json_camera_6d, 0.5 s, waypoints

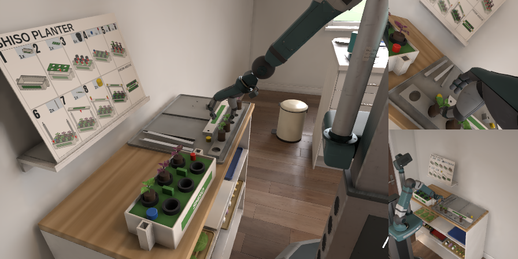R 104 -46 966, -5 85 53, -94 -22 27, 45, tips 15 17 124, 22 77 125, 4 76 125. Base. Camera 1438, -4 -86 -51
{"arm": {"position": [0.104, -0.046, 0.966], "rotation": [-0.344, 0.483, -0.805, -0.937, -0.225, 0.266], "gripper": 0.045, "thumb": [0.015, 0.017, 0.124], "index": [0.022, 0.077, 0.125], "middle": [0.004, 0.076, 0.125]}, "base": [0.000, 0.000, 0.000]}

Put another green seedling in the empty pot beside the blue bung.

{"arm": {"position": [0.106, -0.031, 0.985], "rotation": [-0.353, 0.482, -0.802, -0.934, -0.229, 0.274], "gripper": 0.045, "thumb": [0.015, 0.016, 0.124], "index": [0.022, 0.077, 0.125], "middle": [0.004, 0.077, 0.125]}, "base": [0.000, 0.000, 0.000]}
